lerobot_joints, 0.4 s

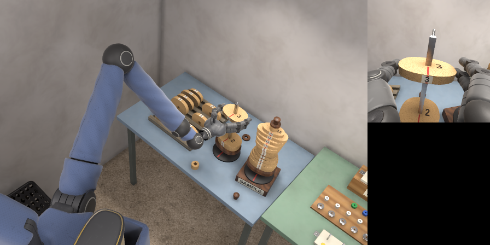R joints -6 126 -124 119 -20 -71 -44, -383 -977 292, -51 -86 1, -86 51 10, 133, tips 0 -78 176, 15 83 178, -15 72 179. Torso joints 475. Base. Camera -445 397 1645, 15 -67 -73, -96 -29 7
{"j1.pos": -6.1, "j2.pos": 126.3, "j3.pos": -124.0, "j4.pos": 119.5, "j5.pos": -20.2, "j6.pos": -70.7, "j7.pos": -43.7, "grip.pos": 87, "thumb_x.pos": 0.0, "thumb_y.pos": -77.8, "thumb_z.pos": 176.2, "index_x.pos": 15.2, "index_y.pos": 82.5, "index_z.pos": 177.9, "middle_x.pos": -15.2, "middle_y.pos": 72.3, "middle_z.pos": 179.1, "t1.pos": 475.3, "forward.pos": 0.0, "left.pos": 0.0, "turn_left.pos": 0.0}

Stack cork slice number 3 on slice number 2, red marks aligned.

{"j1.pos": 4.8, "j2.pos": 116.7, "j3.pos": -123.6, "j4.pos": 115.2, "j5.pos": -54.4, "j6.pos": -73.1, "j7.pos": -16.5, "grip.pos": 77, "thumb_x.pos": 0.0, "thumb_y.pos": -66.1, "thumb_z.pos": 178.2, "index_x.pos": 15.2, "index_y.pos": 82.6, "index_z.pos": 177.8, "middle_x.pos": -15.2, "middle_y.pos": 55.5, "middle_z.pos": 181.0, "t1.pos": 474.8, "forward.pos": 0.0, "left.pos": 0.0, "turn_left.pos": 0.0}
